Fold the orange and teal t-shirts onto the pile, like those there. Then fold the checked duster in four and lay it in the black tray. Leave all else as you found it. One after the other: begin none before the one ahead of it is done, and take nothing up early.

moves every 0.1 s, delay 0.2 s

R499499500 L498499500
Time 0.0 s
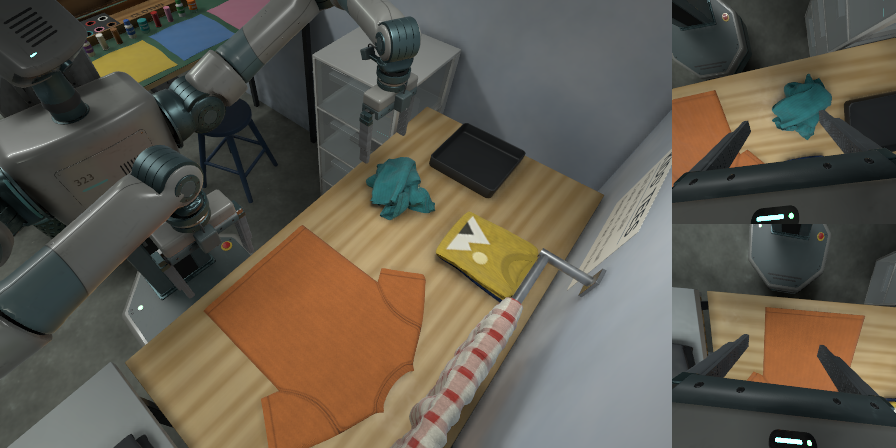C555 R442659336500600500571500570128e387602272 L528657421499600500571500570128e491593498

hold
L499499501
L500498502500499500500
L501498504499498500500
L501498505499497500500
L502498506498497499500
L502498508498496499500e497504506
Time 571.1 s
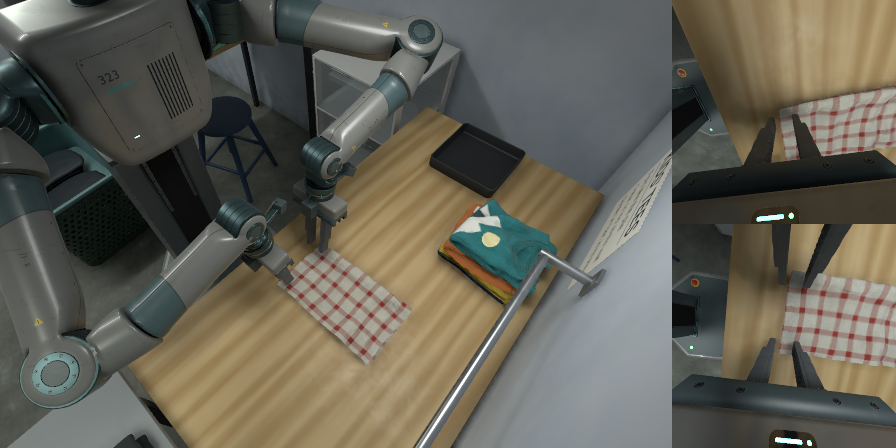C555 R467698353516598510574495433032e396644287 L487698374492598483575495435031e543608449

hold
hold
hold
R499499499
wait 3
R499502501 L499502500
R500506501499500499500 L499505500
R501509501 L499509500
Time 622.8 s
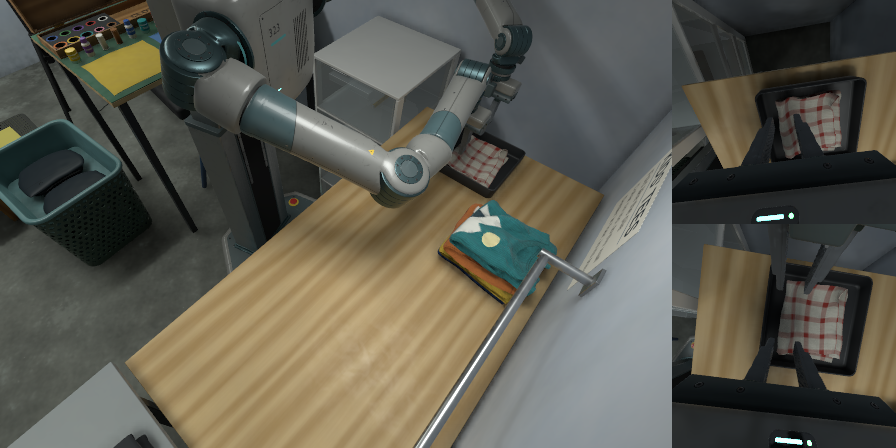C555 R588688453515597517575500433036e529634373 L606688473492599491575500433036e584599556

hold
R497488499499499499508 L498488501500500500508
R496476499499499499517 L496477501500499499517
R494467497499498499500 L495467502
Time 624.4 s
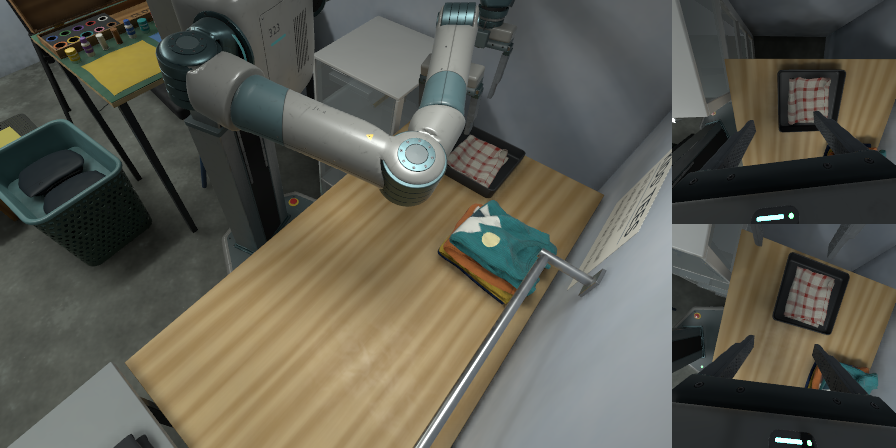C555 R568652436517598508583490445109e528608356 L591653474500600490584495446108e579584564

R459476459495495502506e477465464 L472476494500494498505e502490494
R462480460495495502500e477471467 L476479494500495498500e502488492
R466481462495496502503 L478481493500496498504
R468485463495496501500e476479472 L479484494500496498500
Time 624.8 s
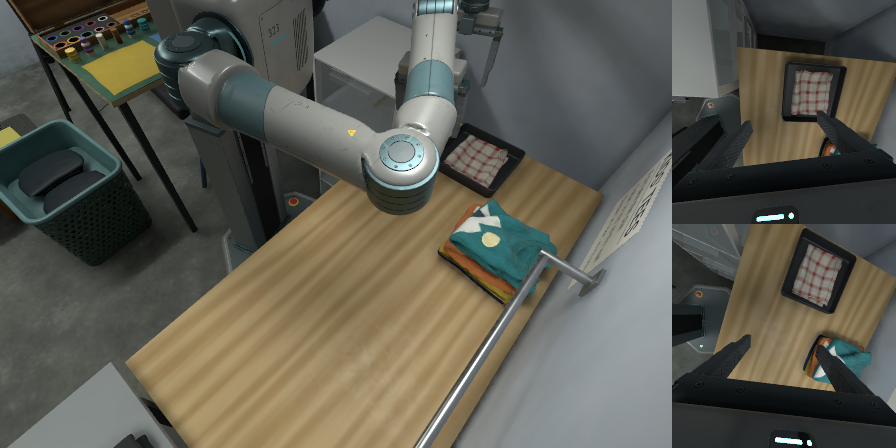C555 R553644422516599503586487451121e521595341 L581644472504599490588491452120e579579564

R471486465495496501500e474473472 L481486494500496498500
R473489467496497501500e473473474 L483489494500497498500
R476490470496497502504 L485491495500497498504
R478492472497498501500 L486492495
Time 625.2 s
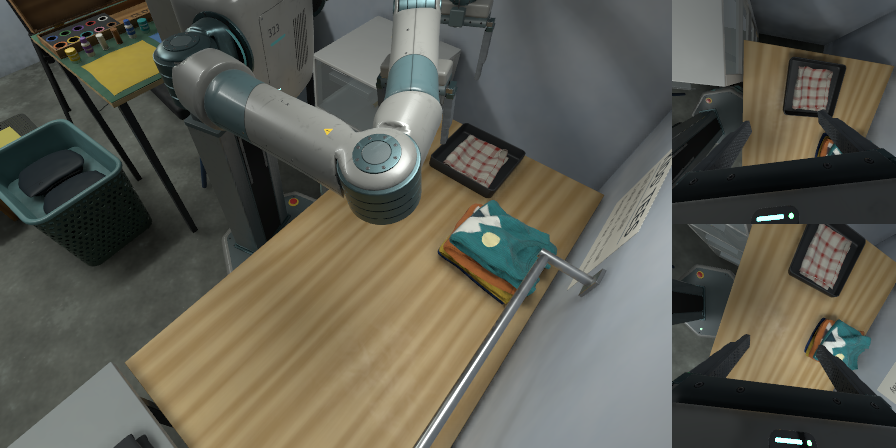C555 R543638409515599498589485456124e513586331 L575639470508599490589489457124e580574561

R480493474497498501500 L487493495500498499500
R486495482
R492497491 L494497498
L498499499500499500500
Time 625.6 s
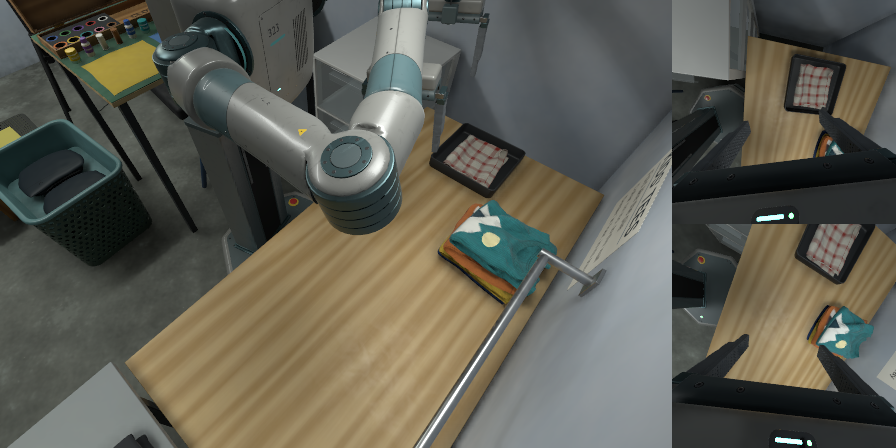C555 R536636400514599495590485459128e504580324 L570636469510599490590487459128e580572558

L499499500
hold
hold
hold
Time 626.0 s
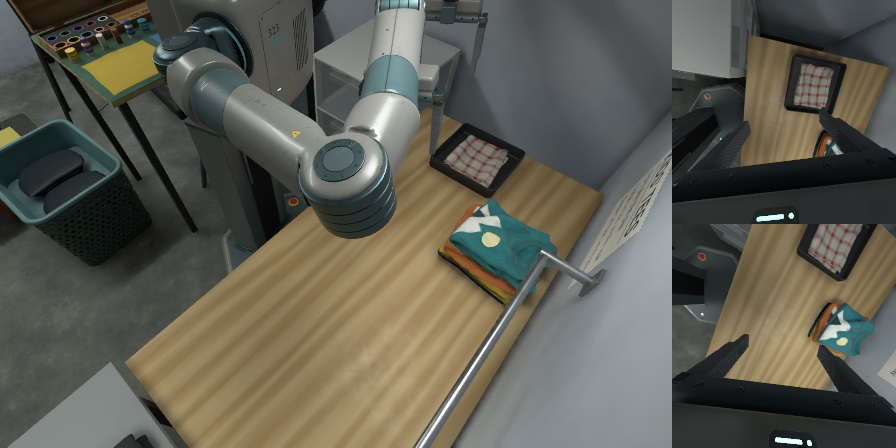C555 R535636399514599494590485460128e502580322 L570636468510599491591487460128e581571557

L498498499
hold
hold
hold
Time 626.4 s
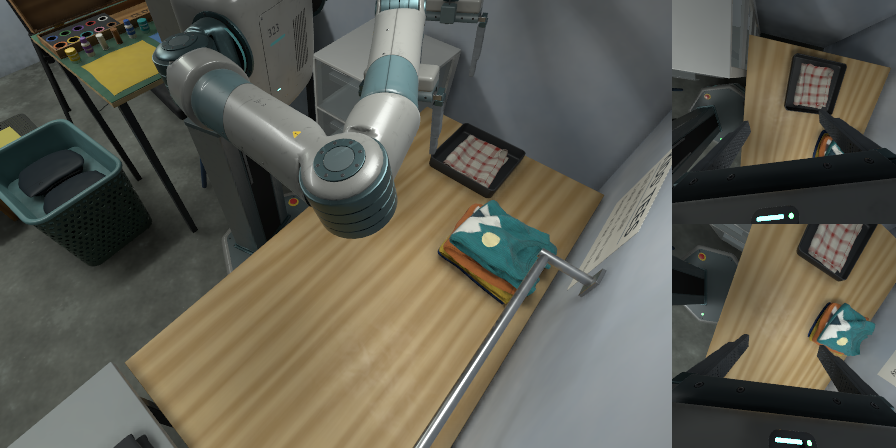C555 R535636399514599494590485460128e502580322 L570636468510599491591487460128e581571557

hold
hold
hold
hold
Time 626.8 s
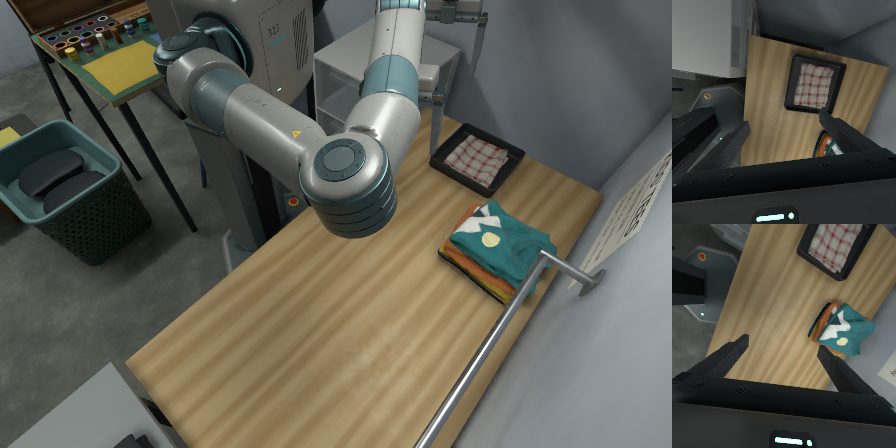C555 R535636399514599494590485460128e502580322 L570636468510599491591487460128e581571557

done
